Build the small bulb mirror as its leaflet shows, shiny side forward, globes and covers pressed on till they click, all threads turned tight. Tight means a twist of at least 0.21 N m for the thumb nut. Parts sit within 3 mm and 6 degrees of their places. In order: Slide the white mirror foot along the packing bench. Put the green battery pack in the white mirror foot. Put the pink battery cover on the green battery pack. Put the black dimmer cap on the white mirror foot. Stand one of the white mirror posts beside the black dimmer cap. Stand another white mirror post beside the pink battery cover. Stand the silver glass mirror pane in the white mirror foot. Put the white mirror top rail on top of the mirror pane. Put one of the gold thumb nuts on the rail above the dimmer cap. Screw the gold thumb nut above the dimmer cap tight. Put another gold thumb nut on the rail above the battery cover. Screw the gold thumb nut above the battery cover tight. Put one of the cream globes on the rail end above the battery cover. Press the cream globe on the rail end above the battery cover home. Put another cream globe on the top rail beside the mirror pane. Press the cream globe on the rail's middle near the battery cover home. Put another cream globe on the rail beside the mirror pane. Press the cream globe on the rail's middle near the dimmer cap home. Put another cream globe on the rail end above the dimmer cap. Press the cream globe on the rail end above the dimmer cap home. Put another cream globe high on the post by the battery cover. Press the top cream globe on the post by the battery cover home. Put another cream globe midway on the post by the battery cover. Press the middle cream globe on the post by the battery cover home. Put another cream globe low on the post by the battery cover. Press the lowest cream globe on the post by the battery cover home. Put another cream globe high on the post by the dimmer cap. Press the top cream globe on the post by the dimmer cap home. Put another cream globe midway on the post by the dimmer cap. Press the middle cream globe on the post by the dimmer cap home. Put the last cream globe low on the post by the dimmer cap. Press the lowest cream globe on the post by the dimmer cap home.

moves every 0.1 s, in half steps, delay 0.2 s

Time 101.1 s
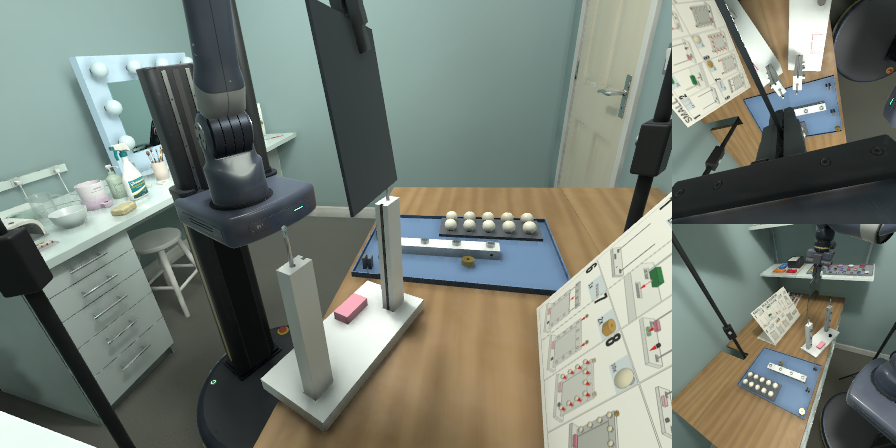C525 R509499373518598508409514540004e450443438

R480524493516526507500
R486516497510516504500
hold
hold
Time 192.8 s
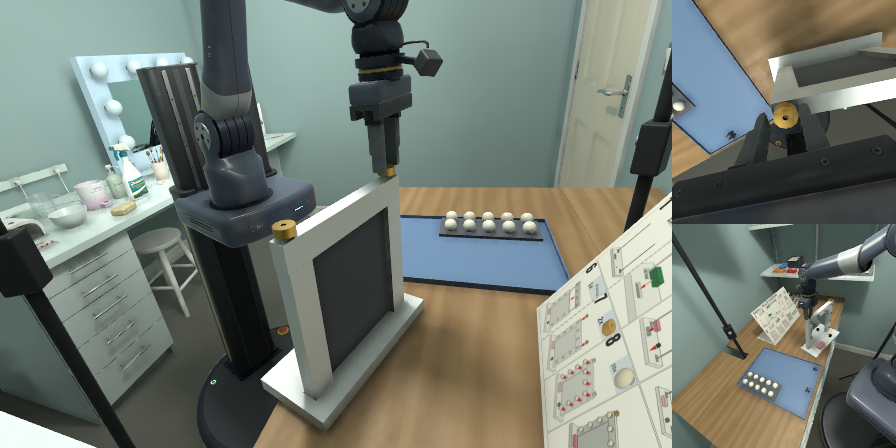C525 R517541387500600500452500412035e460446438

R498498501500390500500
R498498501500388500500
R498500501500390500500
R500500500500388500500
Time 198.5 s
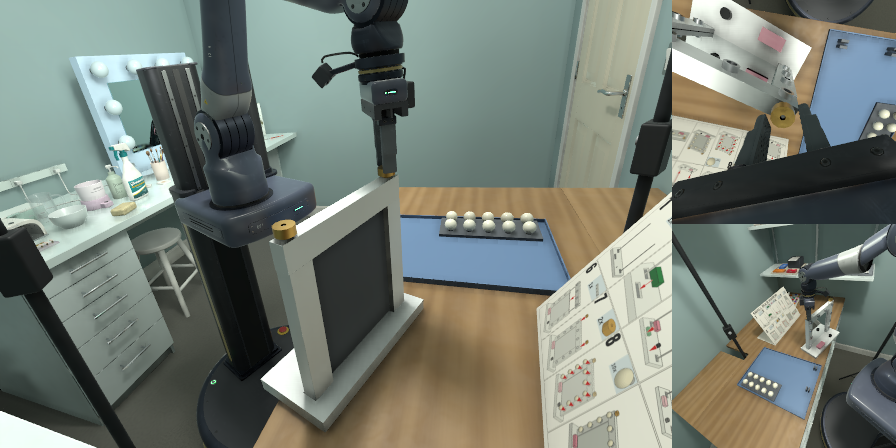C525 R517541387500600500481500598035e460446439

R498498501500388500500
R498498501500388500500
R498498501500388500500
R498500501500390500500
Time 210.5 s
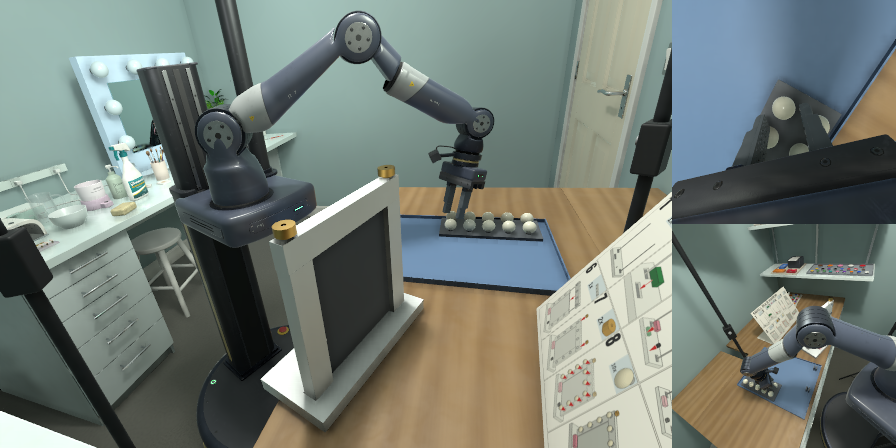C525 R567601459476596489458500591038e515490464

R492520497
hold
R497498499
R498498501500500500462
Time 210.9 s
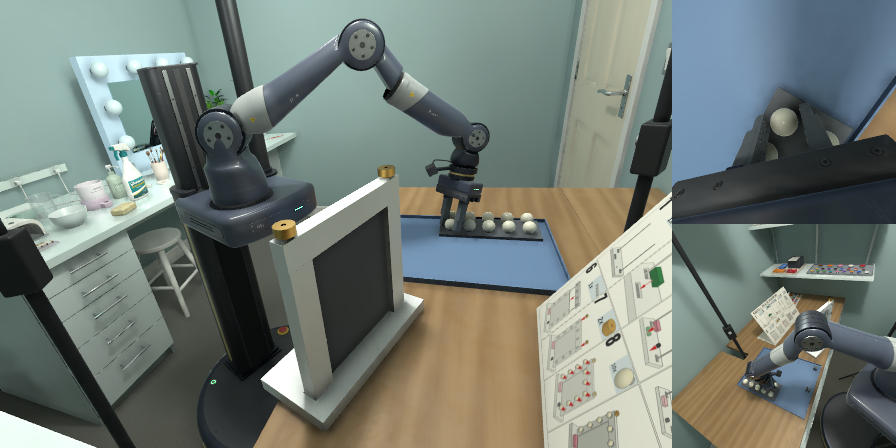C525 R565608458476596488457501590038e516493464

R498498501
hold
hold
hold
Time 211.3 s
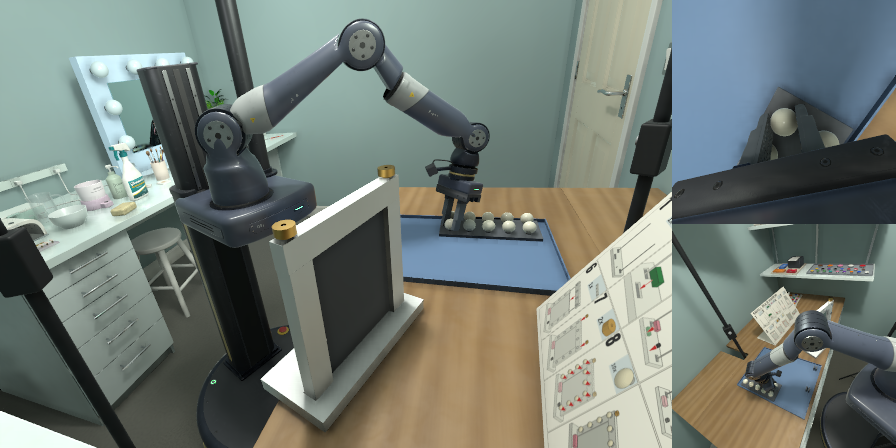C525 R565608458476596488457501590028e516493464

hold
R497470499
R497440499502500499500
R497430499501500497500
R495434498501500493500
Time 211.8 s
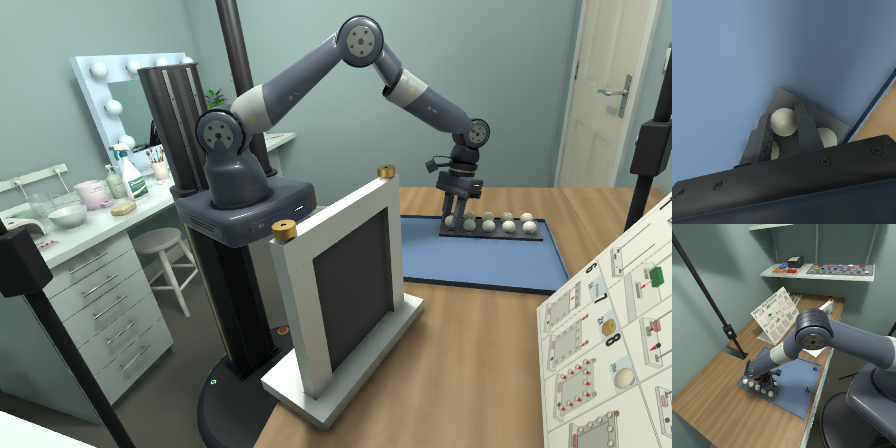C525 R565604458477596488457501590028e515492464

R486438493504502483500
R474442485506502472500
R464450476505504465500
R457456470505506465500
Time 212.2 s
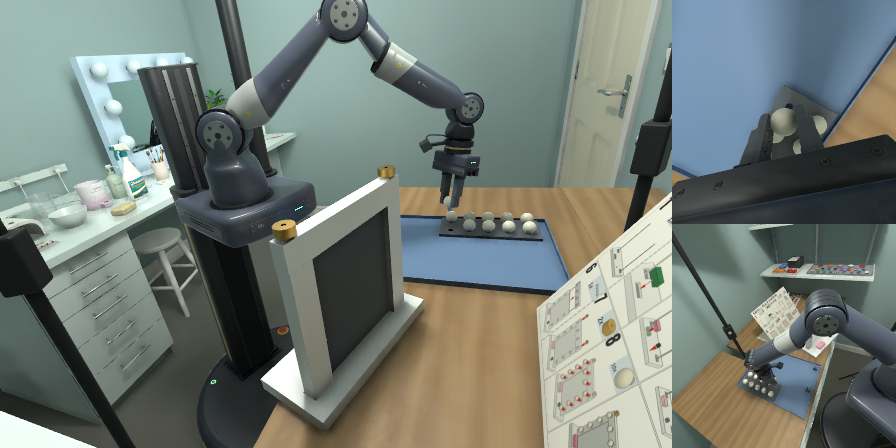C525 R563590457486599491458503591028e508479463

R454460467505508465500
R451464466503510466500
R451466466502510467500
R453468463500512468500
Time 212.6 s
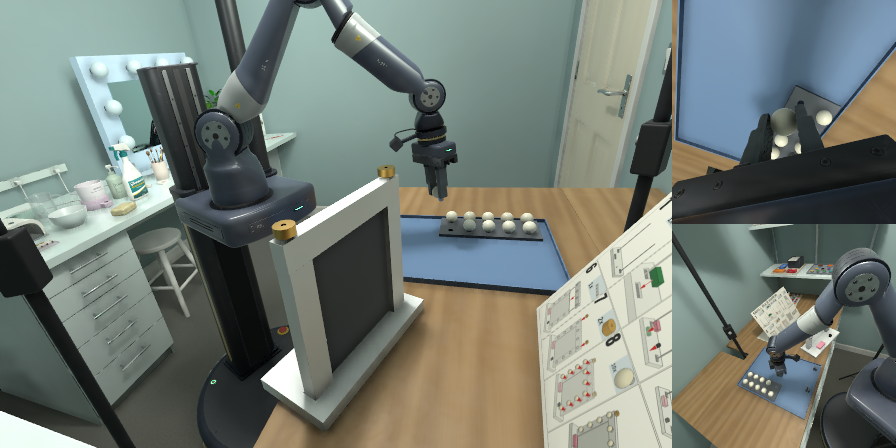C525 R554581450512599495464509593028e492461459

R452470461497512467500
R449470460495512467500
R451470460495514467500
R453472459495516467500
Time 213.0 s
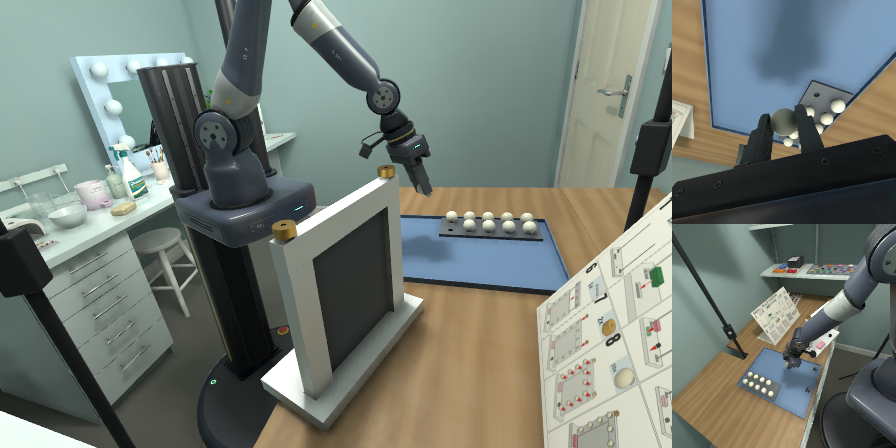C525 R544574442537593492476518595028e477450456

R449472456493516468500
R449472456490516471500
R448472452489518472500
R449472450486518471500
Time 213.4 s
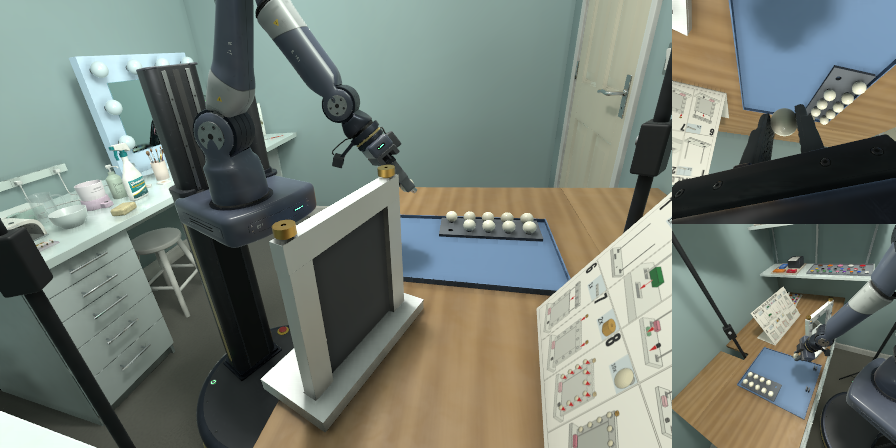C525 R533568433556581483492525596028e466444454

R449472450487518473500
R446472448485520474500
R446474447483522475500
R448474448482522477500
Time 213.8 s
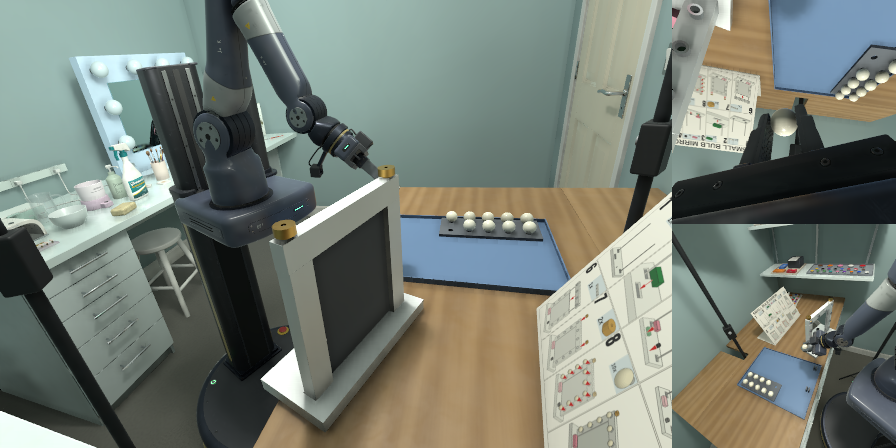C525 R522561423569565468512534593028e459442452

R449474443481524480500
R450474443479524481500
R456476440479522481500
R463478437477522481500
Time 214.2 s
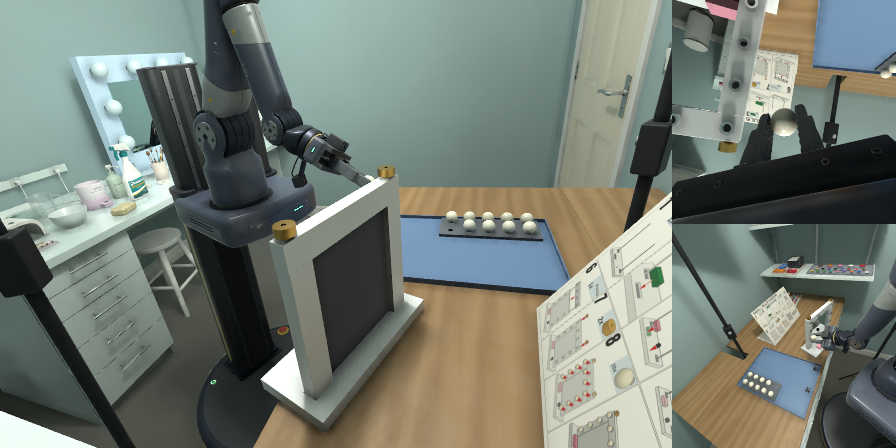C525 R511556411571548448533542584028e460443447

R481480439478518483500
R498484447479514485500
R503490466485508489500
R501496487
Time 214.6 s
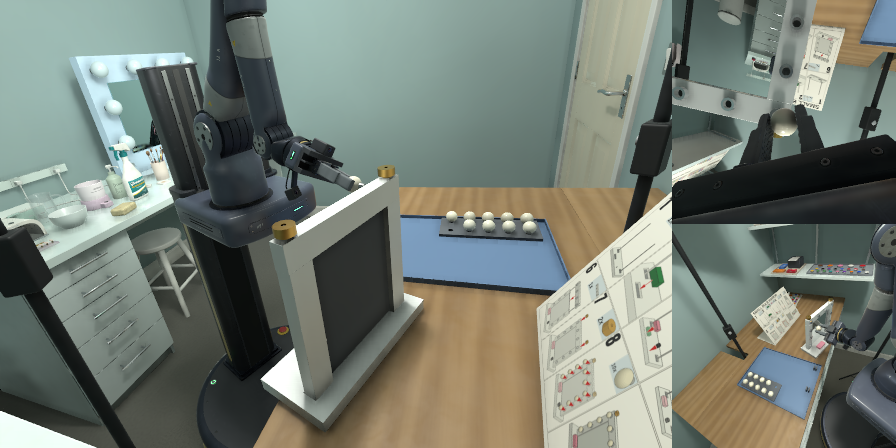C525 R505551397568528432551549571028e467449437

hold
hold
hold
R500500500
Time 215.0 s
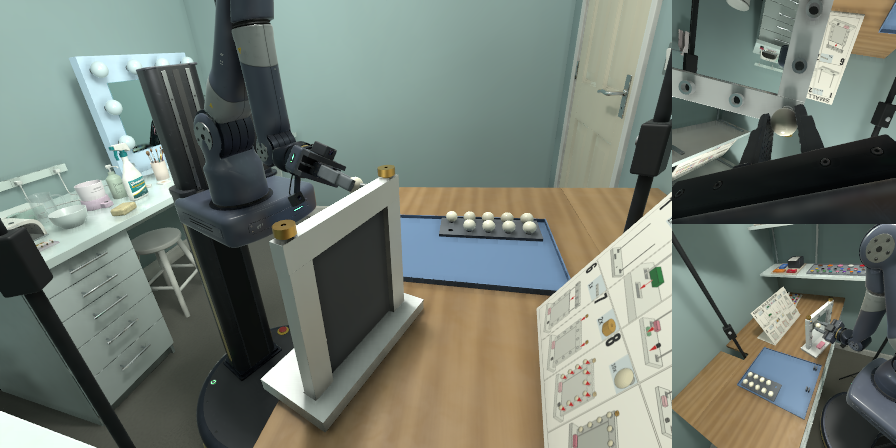C525 R506550394567523429554550567028e471452432

hold
R500502500
hold
R500500500
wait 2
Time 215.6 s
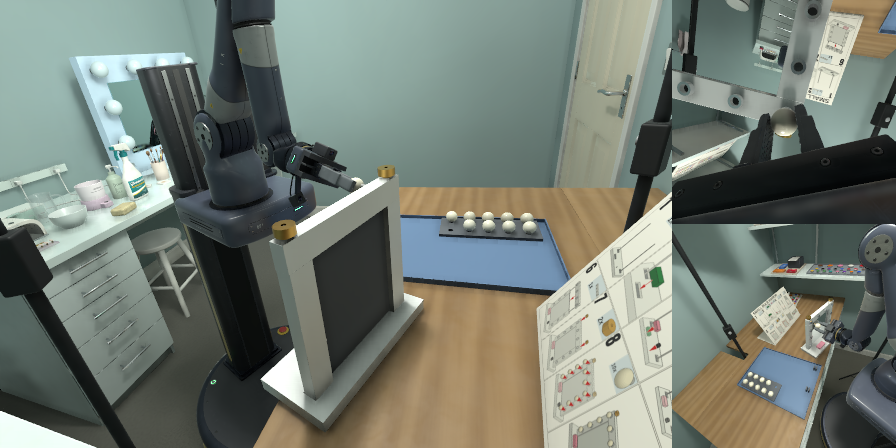C525 R506550394567523429554550567028e471453432

R510498492
R519496483502500499500
R514496488
hold
R503500497
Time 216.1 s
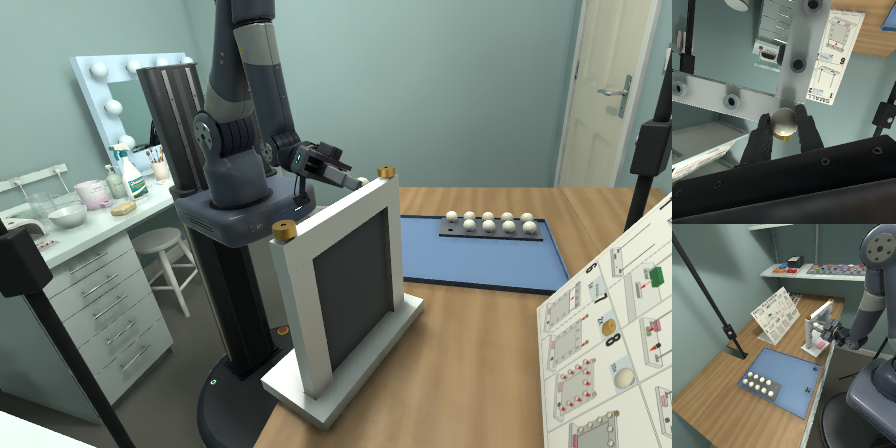C525 R509550392567523429554550568028e471452433

R508500493
R506500493
hold
hold
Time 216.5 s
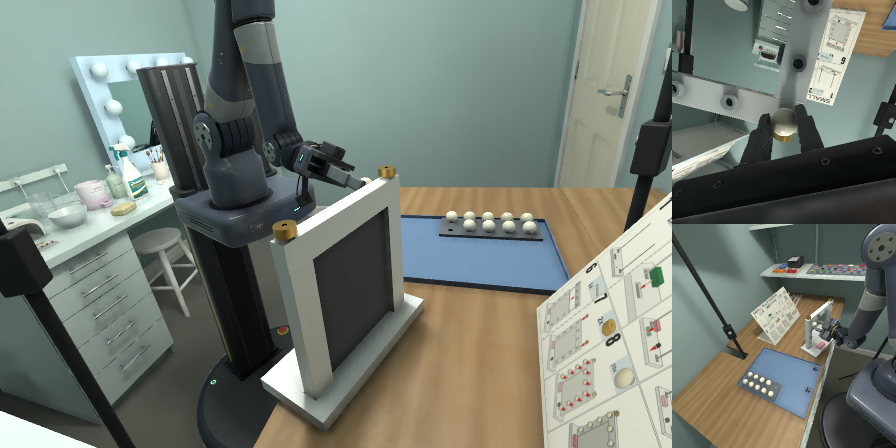C525 R510550392567523429554550568028e470452433

R501496497
hold
R502496499
R503498501
R504500500
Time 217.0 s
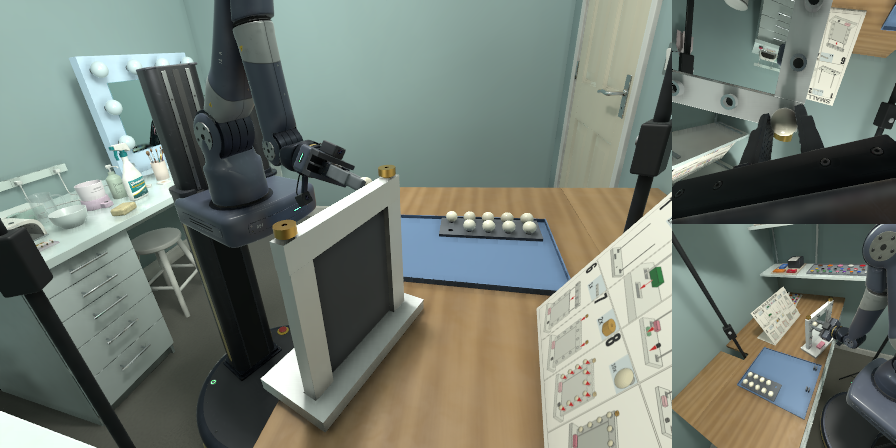C525 R510550392567524430554550568028e469451433

R504502498
hold
R500502496
R500502494
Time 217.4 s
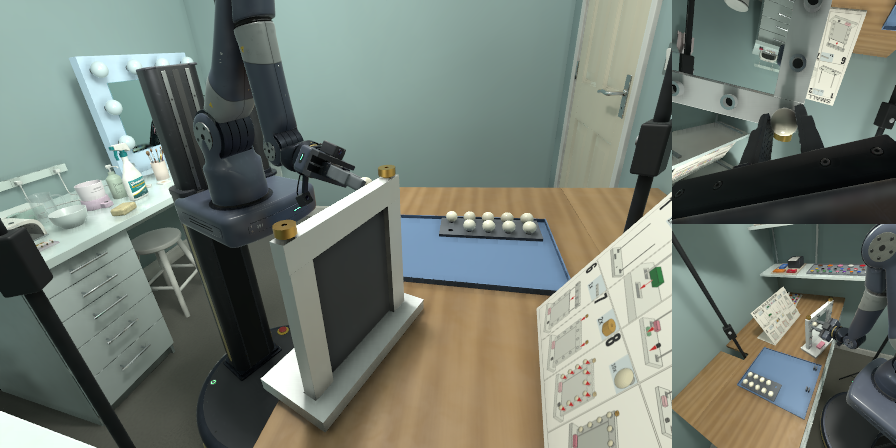C525 R510550392567523429554550568028e470452433

R500500494
R500498496
R500496496
R501494497
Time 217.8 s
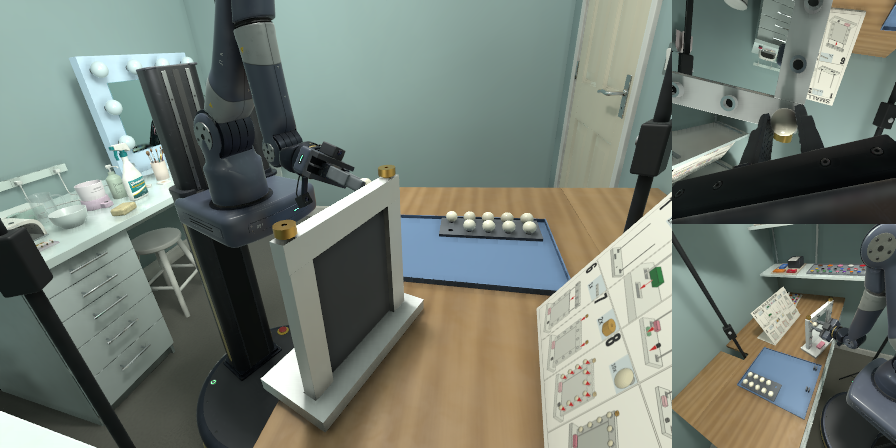C525 R510550392567523430554550568028e470452433

hold
R504500498
hold
hold
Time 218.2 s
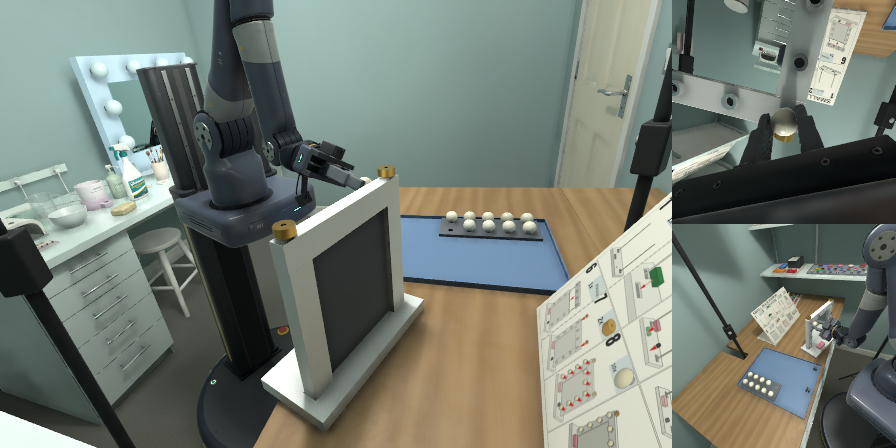C525 R510550391567523429554550568028e469451433

R500500500500500500500
hold
hold
R502500499500500500508
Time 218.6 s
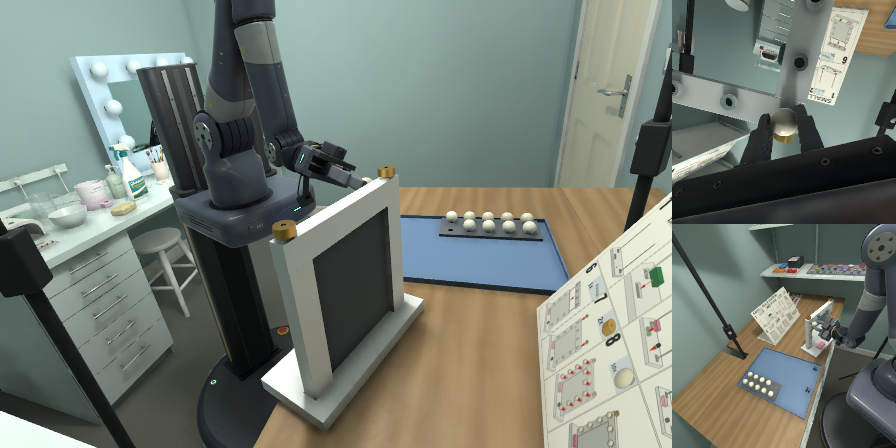C525 R510550391566523429555550567028e470452433

R503498497
R503498497
hold
hold
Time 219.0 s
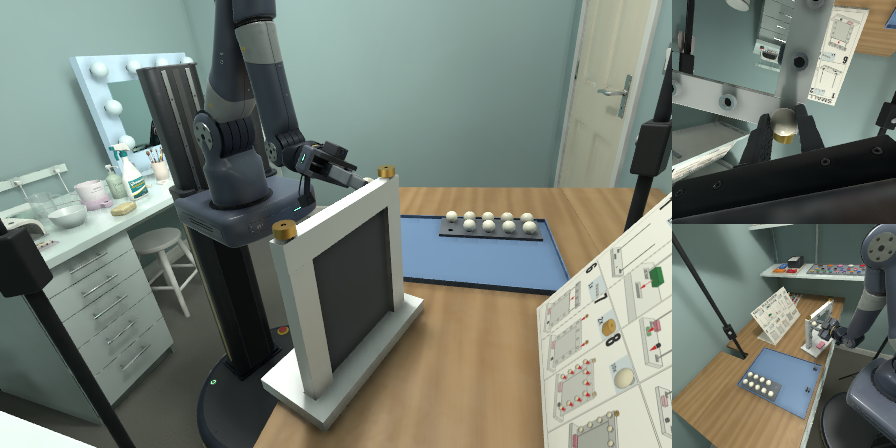C525 R511550391566523429555550567028e470452433

hold
hold
R502500499500500500516
hold
R499500498
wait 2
